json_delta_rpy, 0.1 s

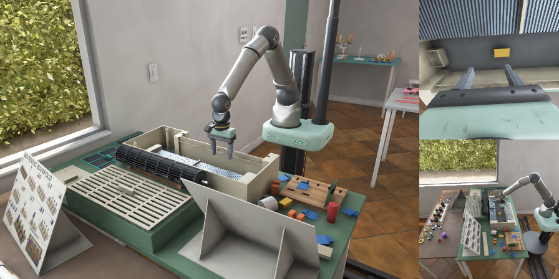R 559 -68 120, -1 0 -100, 3 -100 0, 70. Base. Camera 1523 569 688, -74 -54 -40, -58 82 -2

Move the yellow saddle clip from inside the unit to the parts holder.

{"arm": {"position": {"x": 3.8, "y": -11.5, "z": -13.0}, "rotation": {"roll": 0.0, "pitch": -0.2, "yaw": 0.0}}}
